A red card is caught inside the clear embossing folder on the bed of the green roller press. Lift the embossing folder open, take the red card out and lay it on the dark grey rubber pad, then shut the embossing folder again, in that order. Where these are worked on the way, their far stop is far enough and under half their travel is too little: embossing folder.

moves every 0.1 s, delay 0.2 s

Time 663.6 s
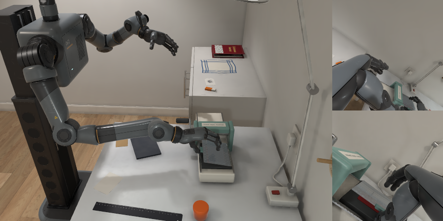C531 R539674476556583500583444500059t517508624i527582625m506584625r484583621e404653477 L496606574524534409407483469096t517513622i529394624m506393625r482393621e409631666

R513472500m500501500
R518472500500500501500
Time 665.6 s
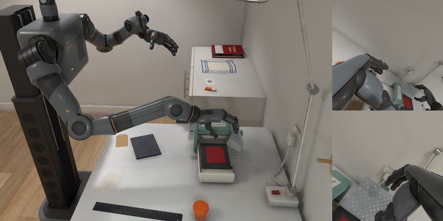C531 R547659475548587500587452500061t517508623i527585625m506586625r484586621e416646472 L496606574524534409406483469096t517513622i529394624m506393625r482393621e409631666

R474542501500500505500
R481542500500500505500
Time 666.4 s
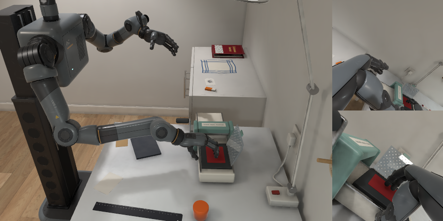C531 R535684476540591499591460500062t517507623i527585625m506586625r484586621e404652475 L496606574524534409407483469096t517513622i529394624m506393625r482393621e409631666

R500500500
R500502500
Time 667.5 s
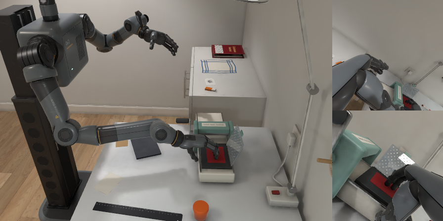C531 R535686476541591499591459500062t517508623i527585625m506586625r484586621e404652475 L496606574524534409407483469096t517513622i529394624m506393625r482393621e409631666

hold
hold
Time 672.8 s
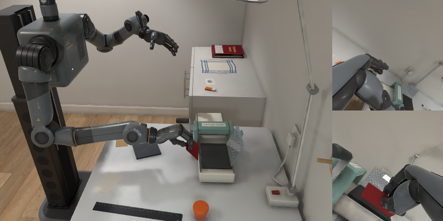C531 R517671477570571500571430500000t517538623i524552624m506551623r487550620e380658482 L496606574524534409407483469096t517513622i529394624m506393625r482393621e409631666

R456498511500496501500
R454499513500496501500t500506498i499494498m500498499r500500501
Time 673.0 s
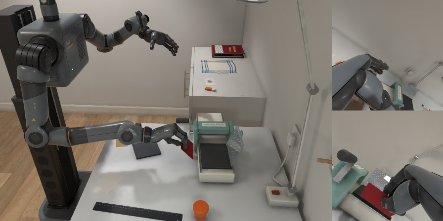C531 R508671479570572502572430502000t517538623i524552624m506551624r487550620e370656480 L496606574524534409407483469096t517513622i529394624m506393625r482393621e409631666

R454499514500495501500
R456501519500494501500
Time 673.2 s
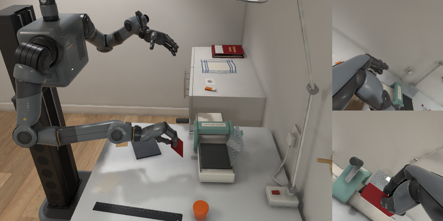C531 R498670482569572504572431504000t517538623i524551624m506551624r487550621e360654480 L496606573524534409406483469096t517513622i529394624m506393625r482393621e409631666

R459504524501494501500m500497499r500498499
R463507529500494502500
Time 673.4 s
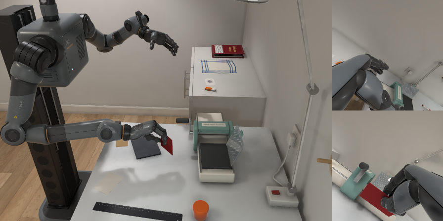C531 R488670486568573507572431508000t517537623i524551624m506551624r487550621e350650479 L496606574524534409406483469096t517513622i529394624m506393625r482393621e409631666

R468510534500493502500
R475514536500493501500
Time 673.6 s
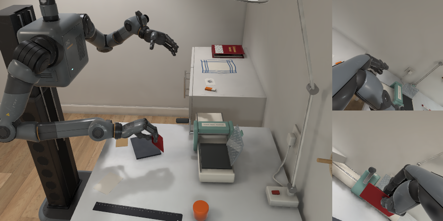C531 R479672492567574510573432511000t517537623i524551624m506550624r487549621e342646480 L496606573524534409406483469096t517513622i529394624m506393625r482393621e409631666

R481517533500494501500
R490520521500496501500
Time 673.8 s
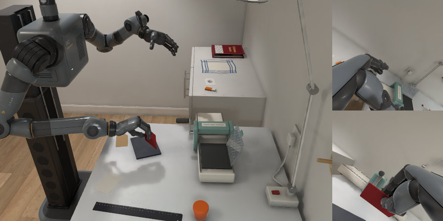C531 R474674500566574513573433515000t517537623i524551624m506550624r487549621e338644483 L496606574524534409407483469096t517513622i529394624m506393625r482393621e409631666

R497521508
R500514502
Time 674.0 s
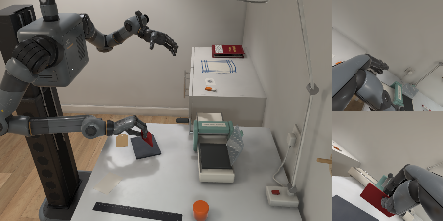C531 R471679506565575515573433517000t517537623i524551624m506550624r487549621e337644485 L496606574524534409407483469096t517513622i529394624m506393625r482393621e409631666

hold
hold
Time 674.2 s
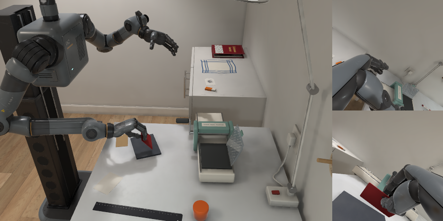C531 R471682506565575515573433517000t517537623i524551624m506550624r487549621e337644485 L496606574524534409407483469096t517513622i529394624m506393625r482393621e409631666

hold
R500506504t500507498r500500501
R500512508501499499500
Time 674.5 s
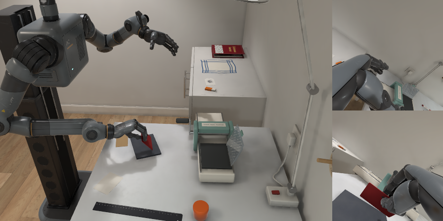C531 R471682506565575516573433517000t517537623i524551624m506550624r487549621e337644486 L496606574524534409407483469096t517513622i529394624m506393625r482393621e409631666

R498514507501499498500
R496512503m500497498r500498499
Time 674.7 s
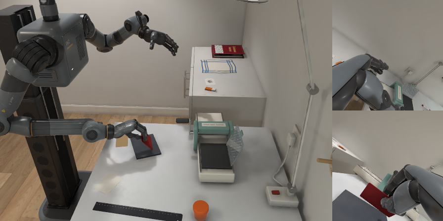C531 R471683507565575516573434517000t517537623i524551624m506550624r487549621e337645486 L496606574524534409407483469096t517513622i529394624m506393625r482393621e409631666

R495511500
R495511499500500499500
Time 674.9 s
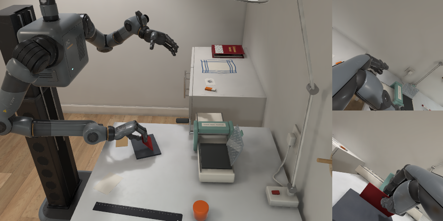C531 R471686509566574517571432517000t517537623i524551624m506550624r487550622e338645488 L496606574524534409407483469096t517513622i529394624m506393625r482393621e409631666

R495511499
R496510499
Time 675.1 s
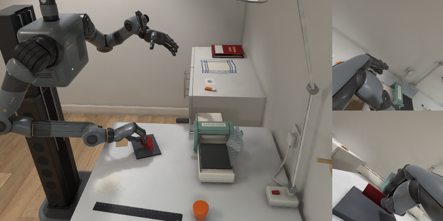C531 R469689509566573517571432517000t517537623i524551624m506550624r487549621e337645488 L496606574524534409407483469096t517513622i529394624m506393625r482393621e409631666

R498506499
hold
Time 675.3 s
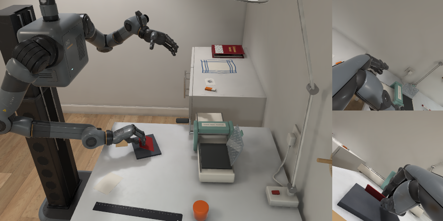C531 R468691509567573517571431517000t517536623i524551624m506550624r487549621e337645489 L496606574524534409407483469096t517513622i529394624m506393625r482393621e409631666

Rt501509497m500497499r500500501
hold
